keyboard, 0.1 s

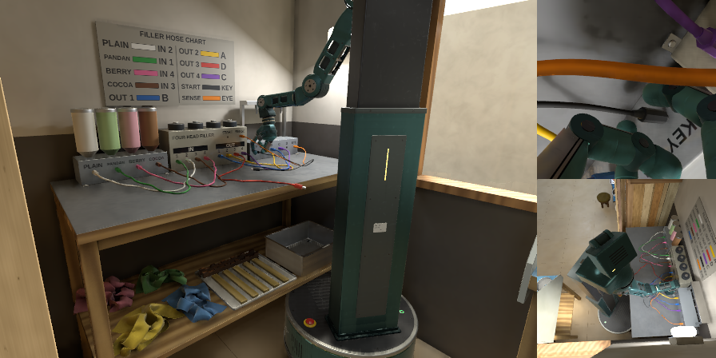R -37 254 1471, -28 90 34, -57 -44 69, 35, tips 0 29 106, 21 12 152, -21 12 152. Base. Camera 298, 0 25 97, 100 -1 0

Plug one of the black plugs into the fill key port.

> x1
